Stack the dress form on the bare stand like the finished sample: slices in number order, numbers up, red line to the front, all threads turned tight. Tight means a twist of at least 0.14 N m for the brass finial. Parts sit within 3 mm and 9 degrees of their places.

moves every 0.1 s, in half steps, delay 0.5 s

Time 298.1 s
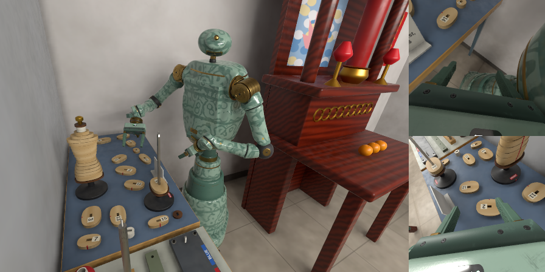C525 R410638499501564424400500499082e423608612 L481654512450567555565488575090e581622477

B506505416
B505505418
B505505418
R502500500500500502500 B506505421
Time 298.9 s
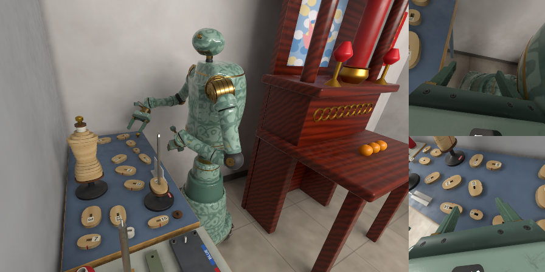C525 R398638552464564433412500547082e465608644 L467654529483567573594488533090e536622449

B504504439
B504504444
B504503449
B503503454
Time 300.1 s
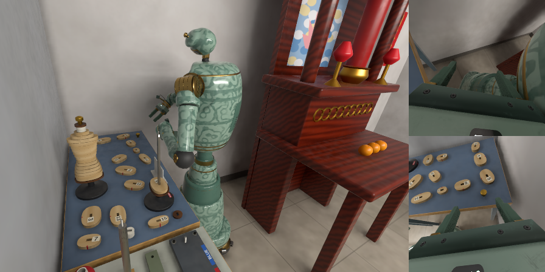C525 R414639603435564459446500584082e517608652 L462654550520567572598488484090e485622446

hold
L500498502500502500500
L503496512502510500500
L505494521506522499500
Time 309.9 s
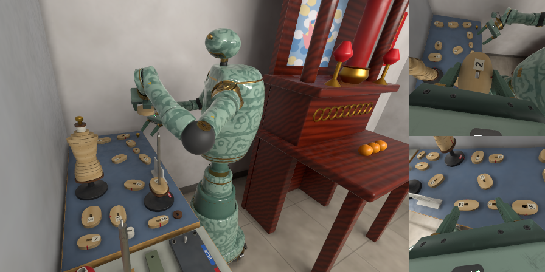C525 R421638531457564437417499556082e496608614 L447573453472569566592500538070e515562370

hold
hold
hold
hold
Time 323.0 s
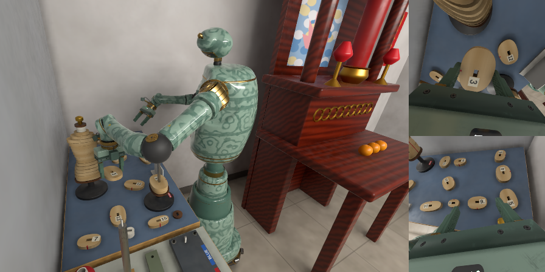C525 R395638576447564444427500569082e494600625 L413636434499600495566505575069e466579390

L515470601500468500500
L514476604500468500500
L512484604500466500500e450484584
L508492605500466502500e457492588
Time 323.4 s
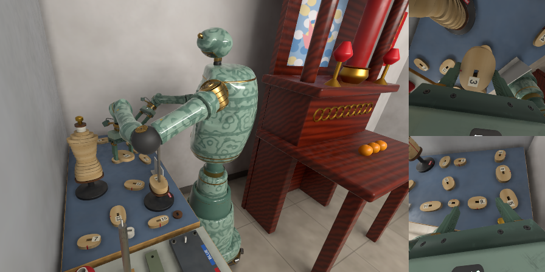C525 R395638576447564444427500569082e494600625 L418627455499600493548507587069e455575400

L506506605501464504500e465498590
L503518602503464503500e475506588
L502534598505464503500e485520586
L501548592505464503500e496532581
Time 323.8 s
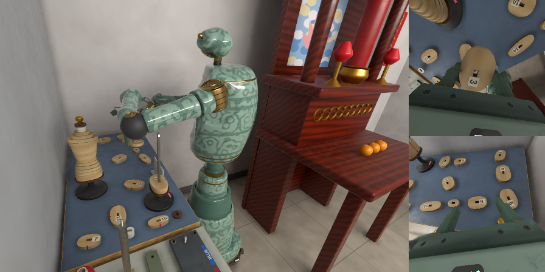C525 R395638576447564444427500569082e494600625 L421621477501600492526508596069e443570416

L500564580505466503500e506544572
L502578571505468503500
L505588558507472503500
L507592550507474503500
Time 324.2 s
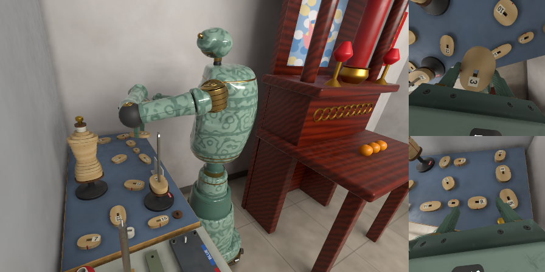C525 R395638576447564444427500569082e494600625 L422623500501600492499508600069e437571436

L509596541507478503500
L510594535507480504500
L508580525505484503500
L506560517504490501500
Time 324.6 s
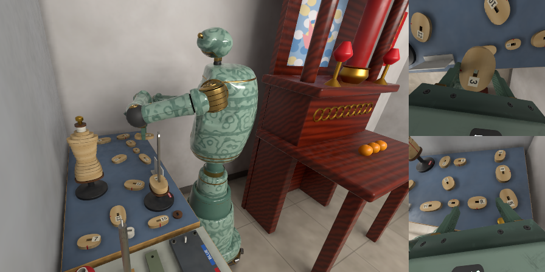C525 R395638576447564444427500569082e494600625 L422638517502600495475506597069e439581451

L504534507502494501500
hold
hold
hold
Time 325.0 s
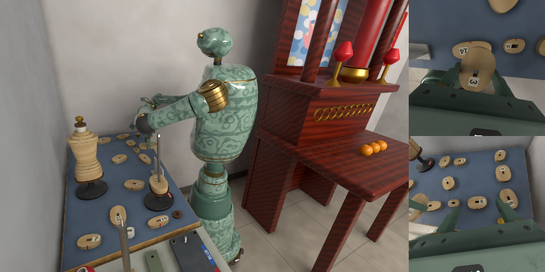C525 R395638576447564444427500569082e494600625 L424658525501600499459502591069e446592459

hold
B501498505
B501494515
B502489526
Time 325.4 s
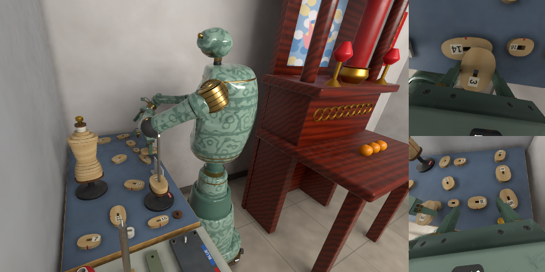C525 R395638576447564444427500569082e494600625 L425665527500600500455500590069e447594461

B503485536
B503482546
B504479554
B505475562
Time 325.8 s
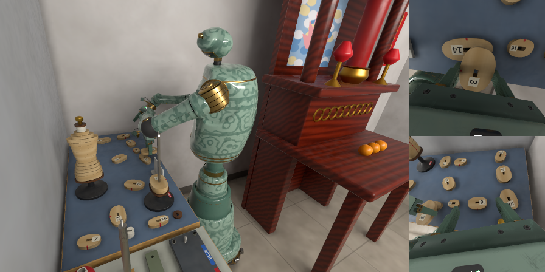C525 R393638575448564443426500567082e491600626 L424665526500600500454500589069e448594460

B506472570
B507471574
B507470577
B507468580
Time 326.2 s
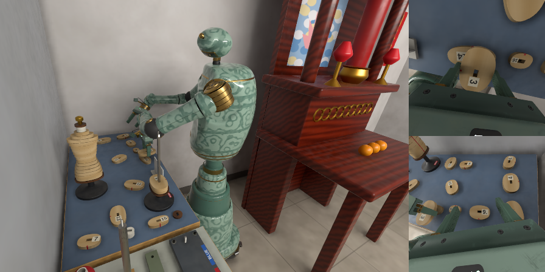C525 R385638564456564437418500557082e475600627 L421665520500600500443500582069e454594458

B507468579
B507469578
B507470576
B506472572
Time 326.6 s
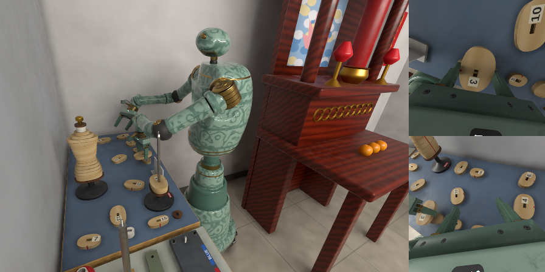C525 R373638544471564429407500538082e447600626 L419665509500600500426500567069e464594455

B506474567
B505476558
B504479551
B503483543
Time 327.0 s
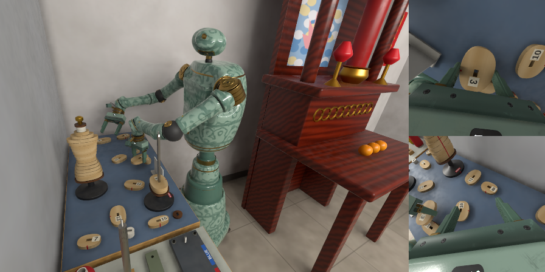C525 R366638521489564424401500515082e419600617 L418665497500600500412500548069e475594456

B502488531
B502491521
B501496510
hold
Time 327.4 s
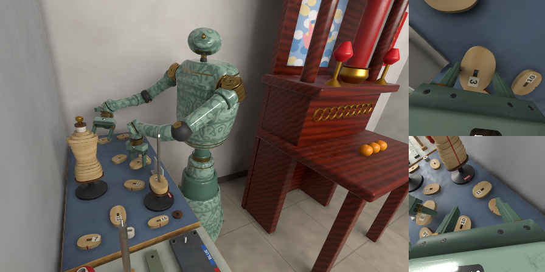C525 R364638502503564423400500497082e399600606 L420665488500600500405500531069e483594458

hold
hold
hold
L500518502
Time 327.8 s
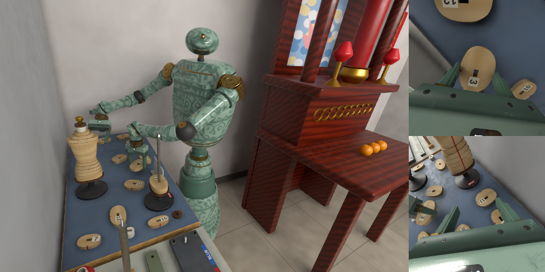C525 R364639494508564424401500490082e392600601 L421665485500600500403500525069e486594459

L501536504
L501536504
L500526502500500502519
hold
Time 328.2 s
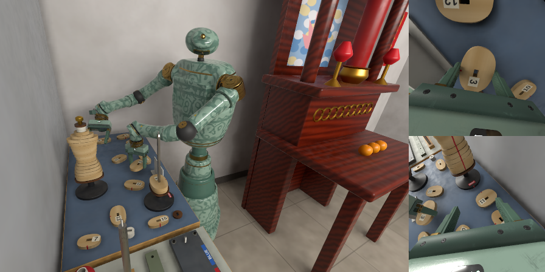C525 R364638494508564424401500490082e392600601 L421665485500600500403500525069e486594459

L502504500
hold
hold
hold
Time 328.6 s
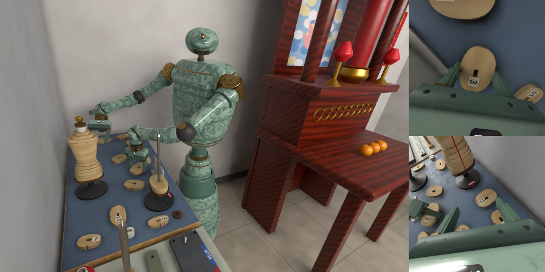C525 R364638495508564424400500490082e392600601 L421672485500600500403500525084e486597462

L500466500
R506500501500500500506 L501430498
R527506502500504500500 L502404489496502501500
R550516503502508500500 L503396479492504502500
R571524504502512501500 L506394464488506503500
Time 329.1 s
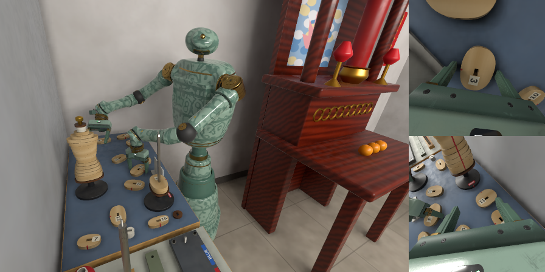C525 R364638495508564424400500490082e392600601 L421672485500600500403500525088e487598462

R585528505502514501500 L508398447488506503500
R593530503504514499500 L508402437488504503500
R591530504504514499500e556548512 L509406432488504503500
R591530504502516500500 L512408429488502503500
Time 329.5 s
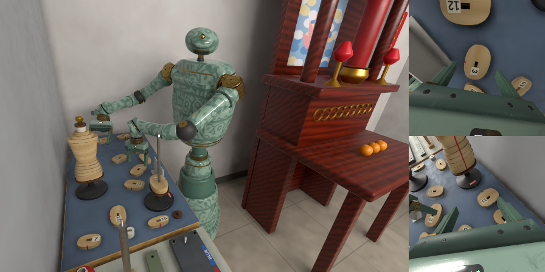C525 R370640495506565424400500493088e394601604 L421654483498600497404499526088e487590454

R589528504502516501500 L514410427488502503500
R589528504504514501500 L515412423488500503500
R591530504504514499500 L516416420486500503500
R590530506502516500500 L520420417486498503500
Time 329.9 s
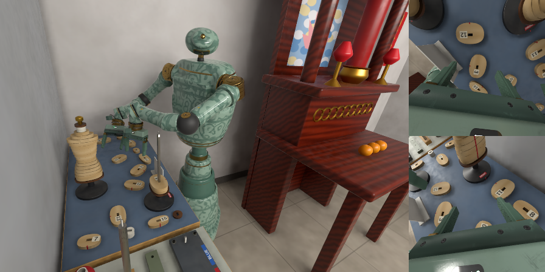C525 R389647495498567425400500503088e403608608 L423633471495599489405498530088e489577443

R586528507502514500500 L524420416486496503500
R571522504502510500500 L527422414486496503500
R549516501502508501500 L532428415484496504500e546466475
R527510500 L535434412482494504500
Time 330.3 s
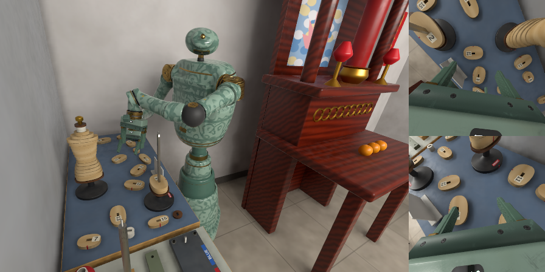C525 R408653496489568428401500515088e420619608 L426614454492598480405498531088e495564435

R511502502 L541438412481494505500
R502500501 L550440413479496505500
L556444415479498505500
R500500500 L563448416477500505500
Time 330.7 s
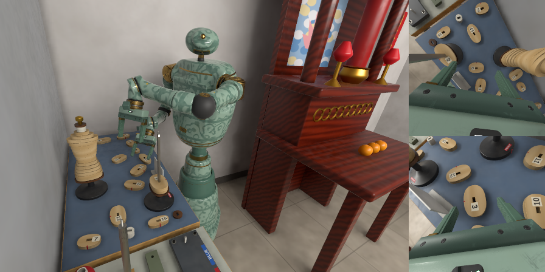C525 R423658497483569430403500523088e438625608 L432597436489595470404498528088e505554428

L567450419475502506500e577502486
L572452422473506506500
L575454425473510506500
L578456429471514507500
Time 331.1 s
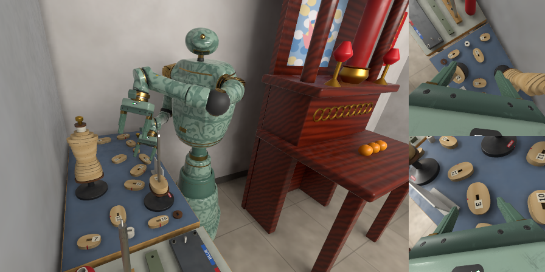C525 R424658497483569430403500524088e439625607 L442584417486589456403498526088e518549423

L575456433473514506500
L564464446477514507500
L547472462481512506500
L526484480
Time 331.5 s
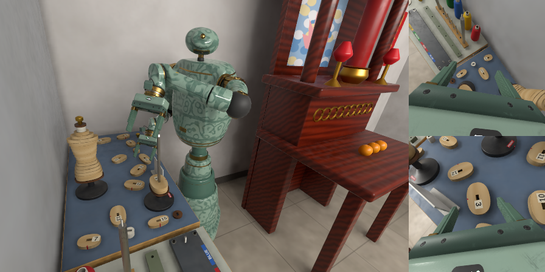C525 R424659497483569430403500524088e439625608 L458574400480578441405498531088e537550421

hold
hold
hold
R494518483500502500500
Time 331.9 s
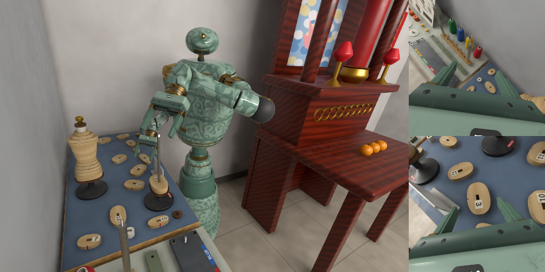C525 R424658497483569430403500524088e439625608 L471566388469565431409500541088e556553423

R488538466
R486544456500502498500
R486542458
R490534465500502500500
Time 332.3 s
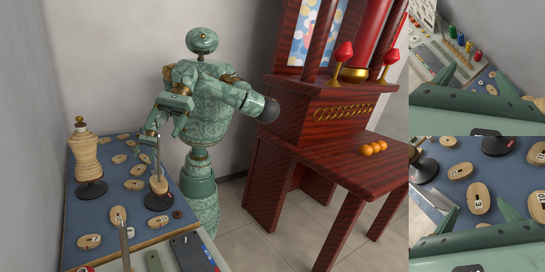C525 R424659497483569430403500524088e439625608 L472566387469564430409500541088e558553424

R495522477
hold
R500500498
hold
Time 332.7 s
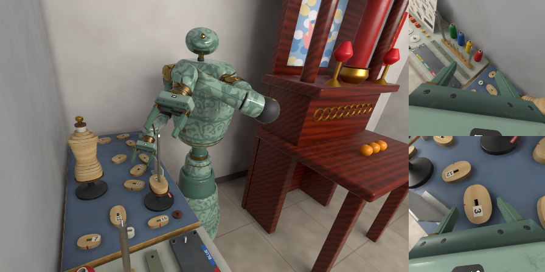C525 R421668488482570430403500525088e438627599 L472566387469564430409500541088e558553424

R500500500500500500478
hold
hold
hold
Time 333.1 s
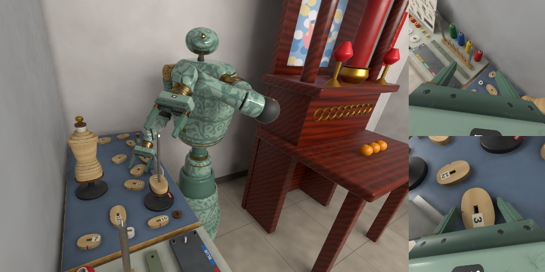C525 R421670485482570431403500526088e438628595 L472566387469564430409500541088e558553424

hold
R500498502500500500496
R500492502
R500468500
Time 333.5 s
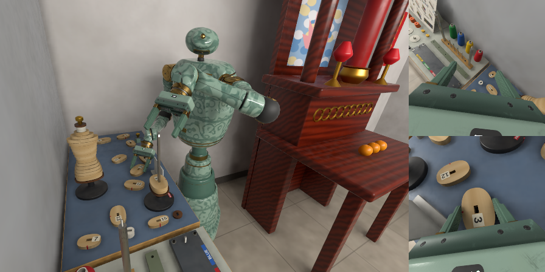C525 R421671485482570431403500526069e438628595 L472566387469564430409500541088e558553424

R501442496500496500500
R503422479496486501500
R506412462495474503500
R507408451490468502500
R511408448488466503500
R518408453486466501500
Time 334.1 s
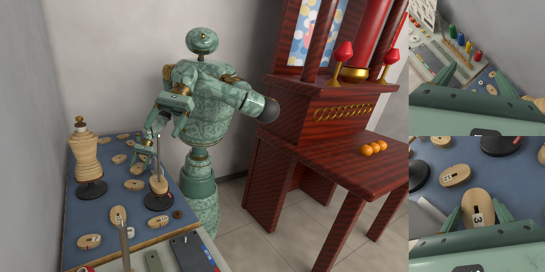C525 R421664485482570430403500525069e438628595 L472566387469564430409500541088e558553424

R523406458485466499500
R526402463485468499500
R531398466487468499500
R534398471489472496500
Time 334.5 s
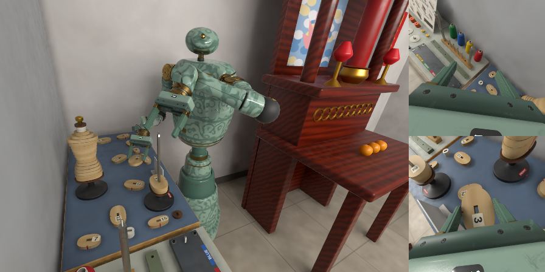C525 R422645476496565424400499504069e426625588 L472566387469564430409500541088e558553424

R537396473489474496500
R542400476491476498500e471472439
R546404475493478497500
R547408471498482499500
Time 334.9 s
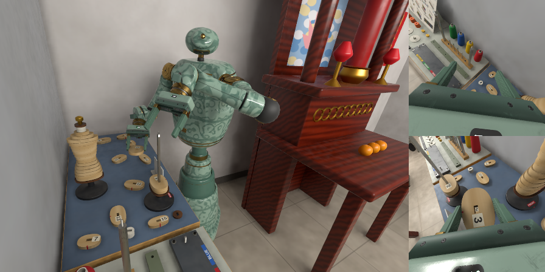C525 R428625467515557419402498481069e414620579 L472566387469564430409500541088e558553424

R548414466500484500500
R550420458504486501500
R552428451507488503500
R554436440512490506500
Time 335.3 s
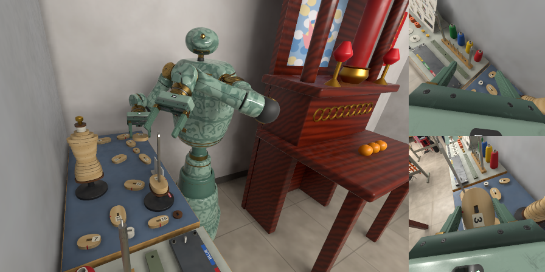C525 R437603462530552420407498464069e407613566 L472566387469564430409500541088e558553424

R552446433514492507500e526424398
R549458427516496509500
R544468426516498509500
R535476439514498507500
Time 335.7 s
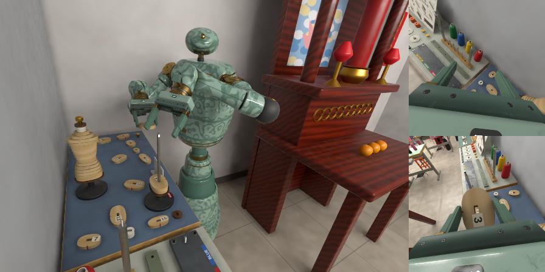C525 R447586453538554425411499454069e403601546 L472566387469564430409500541088e558553423

R527484455510498506500
R513492476505500503500 L500498502
R502496491
hold
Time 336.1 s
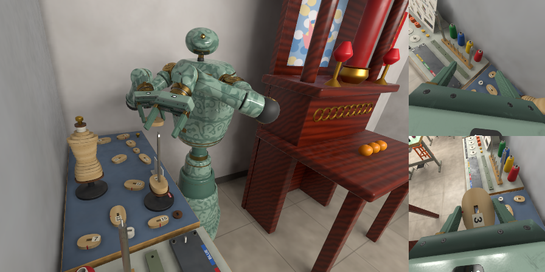C525 R458577437538565435414500449069e410583525 L472566387469564430409500541088e558553423

hold
hold
hold
hold
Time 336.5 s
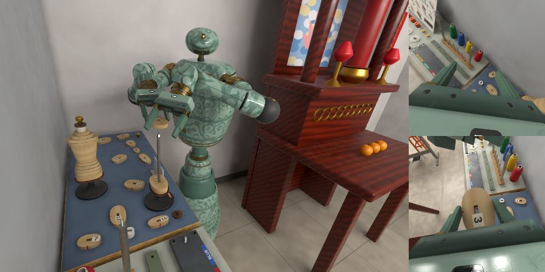C525 R462574430537570439414500449069e415576519 L472566387469564430409500541088e558553424

R503520503
R505542505500500502500
R503544503
R500538502
R500536502
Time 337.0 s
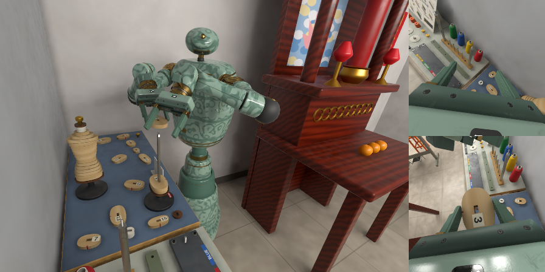C525 R461575430537569438414500449069e415576519 L472566387469564430409500541088e558553424

R502534501
R500542502
R500556502
R500580500e516550523
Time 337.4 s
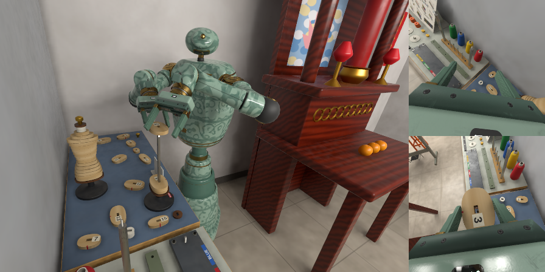C525 R462583431536570439414500449069e415582521 L472566387469564430409500541088e558553424

R500598500e519558528
R500606502500502500500
R500608502
R500610502
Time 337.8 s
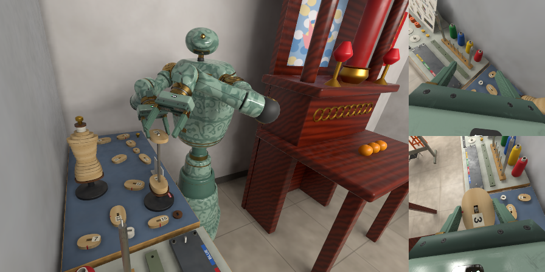C525 R462593431536570439414500449069e416588524 L472566387469564430409500541088e558553424

R500608502
R500600502500500500500
R500586502
R500564502
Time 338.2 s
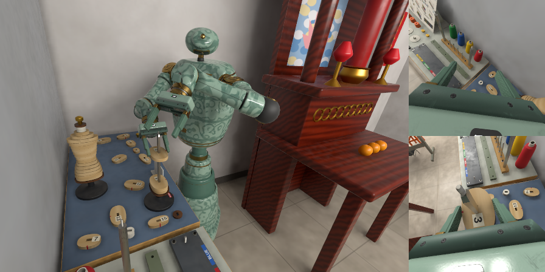C525 R462616431536570438414500449069e420599530 L472566387469564430409500541088e558553424

R500540502500500500516
R500518502
hold
hold
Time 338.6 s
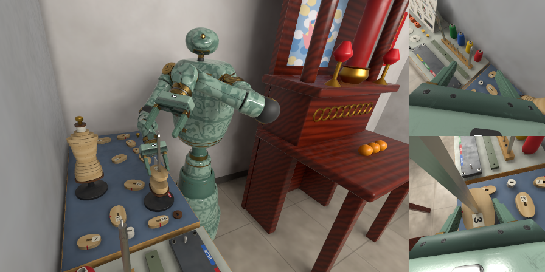C525 R462637431536570439414500449069e424606534 L472566387469564430409500541088e558553424

hold
hold
hold
hold
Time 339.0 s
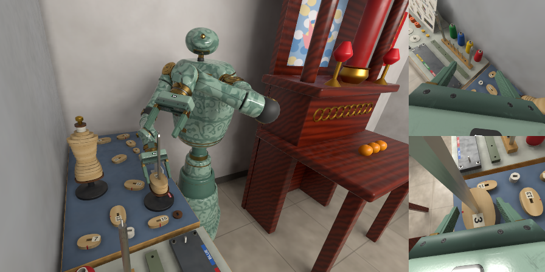C525 R462643431536570439414500449085e426608535 L472566387469564430409500541088e558553424

R500498500
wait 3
R487478524
R473456545
R463444562502494501500
R457438572504486501500
R451436573509474502500
R449440571511466504500
R444444568512464506500
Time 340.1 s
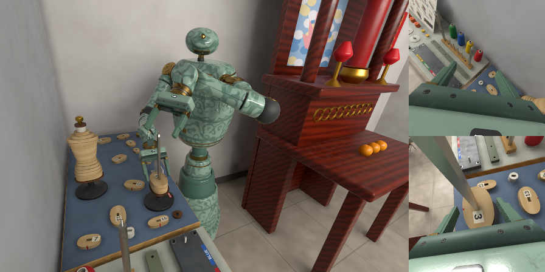C525 R459638435536570438414500449085e421609539 L472566387469564430409500541088e558553424

R440446569512462506500
R438450570512462506500e443450519
R434456571512462506500e448452522
R430462572510462506500e450450524
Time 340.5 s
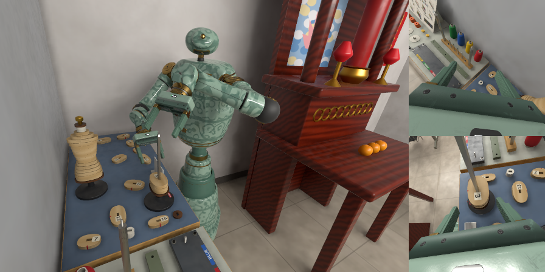C525 R449626451544574448423501436085e406604546 L472566387469564430409500541088e558553424

R426464572510462508500e452448525
R421470574511462510500
R419478574509462510500
R415482577509464510500
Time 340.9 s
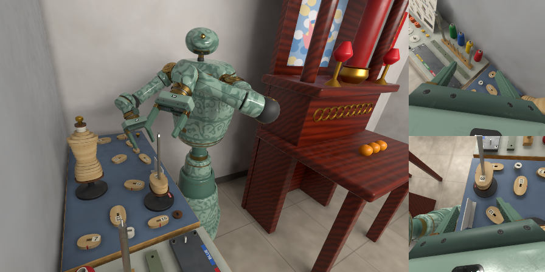C525 R436615466551579467443503418085e393593551 L472566387469564430409500541088e558553424

R414488580509464512500
R414496580507464513500
R413504578505466513500
R413510576503468514500
